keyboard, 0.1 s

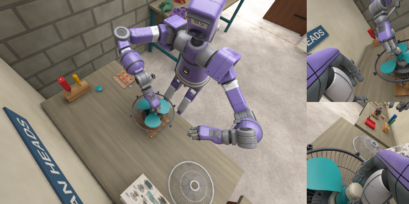R 66 818 439, -1 100 0, 64 0 -77, 34, tips 15 22 125, 24 71 126, 6 72 126, -10 40 65. L 260 690 221, -30 95 8, 92 31 -24, 28, tips 15 -25 124, 24 -69 125, 6 -68 125, -10 -40 66. Base. Camera 1040, 7 86 50, 100 -8 0

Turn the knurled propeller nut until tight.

R> q10
